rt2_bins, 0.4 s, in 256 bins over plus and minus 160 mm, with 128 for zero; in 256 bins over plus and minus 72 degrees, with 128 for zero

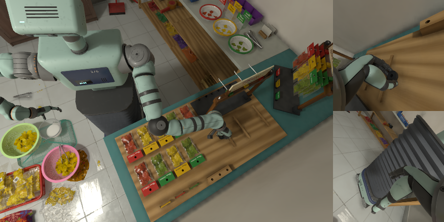R 63 -379 742, 1 0 -100, -50 87 -1, 81, tips 13 -10 103, 18 89 104, 3 90 105. L 387 636 828, 0 0 -100, -38 -92 0, 24, tips 13 -21 104, 18 -59 106, 3 -56 105. Base. Camera 580 240 1749, -39 10 -91, 16 99 4

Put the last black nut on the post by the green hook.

0 128 128 128 128 128 128 0 128 128 128 128 128 128 128 128 128 128 127 130 128 128 128 228 128 126 127 128 129 128 128 129 128 128 128 128
